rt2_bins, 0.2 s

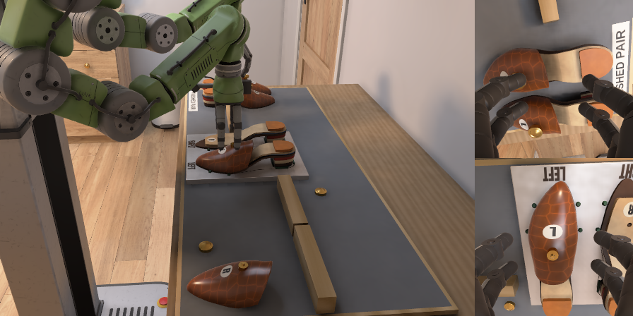R 348 23 110, -1 -1 -100, 1 100 -1, 88, tips 19 -52 147, 18 52 146, -18 52 146, -18 -52 147. L 392 472 125, 0 0 -100, -97 23 0, 61, tips 19 38 146, 18 -38 146, -18 -39 147, -18 38 147. Base. Camera 285 -928 565, 8 87 -48, 100 -9 1

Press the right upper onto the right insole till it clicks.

0 128 128 134 128 128 128 76 128 128 128 128 128 128 128 128 128 128 128 128 128 128 128 128 128 128 132 128 128 128 128 128 128 128 128 128 128 128 128 128 128 128
